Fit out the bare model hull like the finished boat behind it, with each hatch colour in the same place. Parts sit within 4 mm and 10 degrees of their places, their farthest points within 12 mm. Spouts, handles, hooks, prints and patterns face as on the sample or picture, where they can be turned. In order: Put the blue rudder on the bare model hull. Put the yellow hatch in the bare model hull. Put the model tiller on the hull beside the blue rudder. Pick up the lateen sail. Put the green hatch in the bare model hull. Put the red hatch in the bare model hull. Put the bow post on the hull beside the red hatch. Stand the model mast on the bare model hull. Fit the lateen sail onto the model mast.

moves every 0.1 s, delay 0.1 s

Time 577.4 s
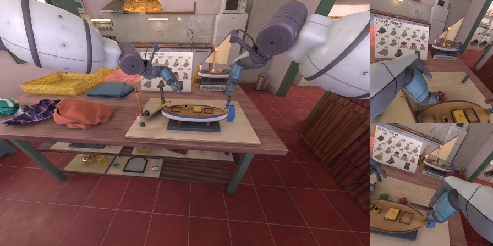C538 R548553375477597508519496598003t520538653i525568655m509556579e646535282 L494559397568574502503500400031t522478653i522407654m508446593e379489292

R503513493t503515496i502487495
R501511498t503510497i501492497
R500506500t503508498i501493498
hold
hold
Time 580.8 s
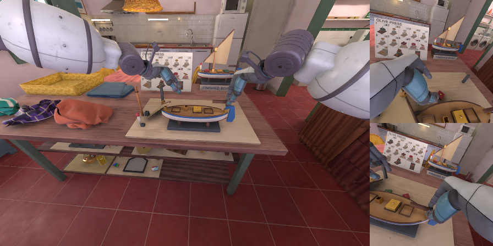C538 R549563374472595512512491599004t521538653i525569655m509556579e652543273 L494559398567574502503500400031t522478653i522407654m508446593e379489292

hold
hold
R499504500500500499500
R498506501500501498500
R498507501t502509498i502491497
R499506501500500499500t502511498i502489497
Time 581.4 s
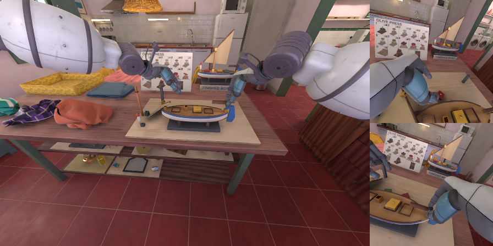C538 R549564374473596512512491599004t521538653i525569655m509556579e652543274 L494559398567574502503500400031t522478653i522407654m508446593e379489293

Rt502512497i502488496
R501503500t502514497i502486495
Rt502515496i502484494
Rt502517495i503483493
hold
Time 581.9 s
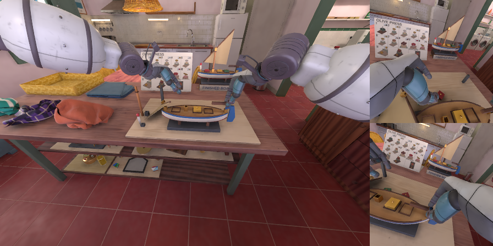C538 R549565374474596512512491599003t521538653i525568655m509556579e652543274 L494559398567574502503500400031t522478653i522407654m508446593e379489293

Ri503483494
hold
hold
R500502500t501510498i501489497
Rt500502500i500498499
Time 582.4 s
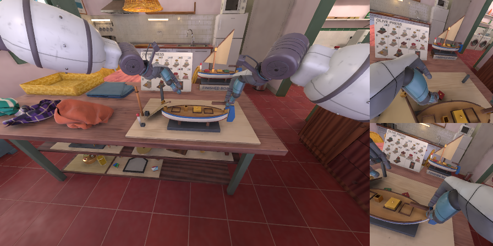C538 R549565374474596512512491599003t521539653i525569655m509556579e652543274 L494559398567574502503500400031t522478653i522407654m508446593e379489293

R500502500t500499500i500500499
R500501500i500501500
Rt500499500
Ri500501500
Rt500496500i500503499
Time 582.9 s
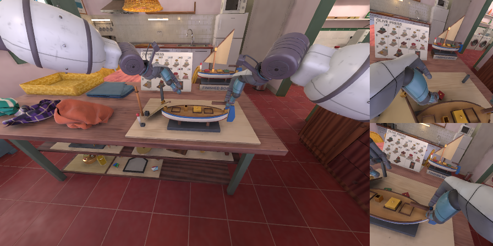C538 R549565374474596512512491599006t521537653i524571656m509556579e652543274 L494559398567574502503500400031t522478653i522407654m508446593e379489292

Rt501492500i499512499m500500502
Ri499513499m500499509
Rt501497500i499508500m500499506
Rt500502500m500497507
Rt500503500m500500507
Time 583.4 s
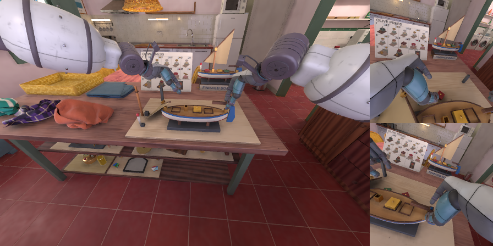C538 R549565374474596512512491599019t522530653i523583654m509554585e652543274 L494559398567574502503500400031t522478653i522407654m508446593e379489292

Rt499500500i499502500 L499500500
R500494500t500495500i499506500 L495499498
R499487501t500493500i499508500 L489497495500499500500
R492480503i499506500m500500501 L481494490500497500500
R483477506500501501500 L473491486500496500500
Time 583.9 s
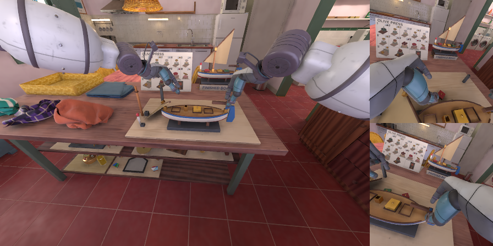C538 R549563374474596512512491599023t521528654i522588655m509554592e651542275 L491559397567574502504500400031t522477653i522407654m508446593e377489291

R470480511499502502500e480489526 L465488483500495499500
R459485516499504503500e471488534 L458488481500493499500
R452490518499505503500e465491538 L455488479500492499500
R451495519499505503500e463494537 L455486478500492499500
R451499519499505503500e460497536 L456487477500491499500
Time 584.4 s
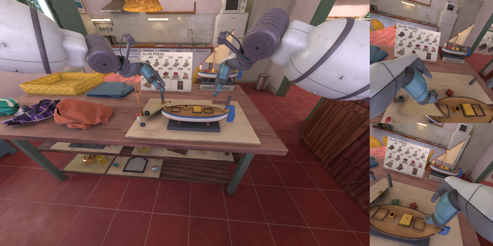C538 R532553380471595512517493598027t522525653i522591655m509554593e639537289 L473552388568573511515500401031t522477653i522407654m508446593e362489274

R451500519500506503500e460498533 L456486478500491499500
R451504518500506503500e459501531 L456486478499490500500
R451507518499506504500e459501528 L455486478499490500500
R452510518499506504500e458502526 L455486478500490499500
R453512519500506504500e459504523 L455486478500491499500
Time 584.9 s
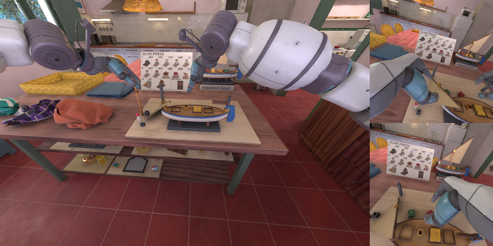C538 R503555391465593512528498596027t522525653i522591655m509554593e612536309 L446544375566571524534500406031t522477653i522407654m508446593e342501247

R454518517500505503500e459508521 L455487478499491499500
R456520517500505503500e460510518 L457486479500492500500
R462524514500504503500e464512515 L461488481500493500500
R469526511500503503500e472513511 L465490483499494500500
R478525509500503502500 L471492486499496500500
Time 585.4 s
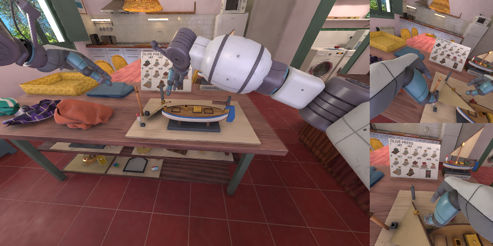C538 R482564399461591514536501593027t522525653i522591655m509554593e595540317 L426538365563570534547500412031t522477653i522407654m508446593e333519233

R484521507 L477492489500497500500
R490516504500501501500 L483494492
R494513501 L488496494499499500500
R498506501
hold
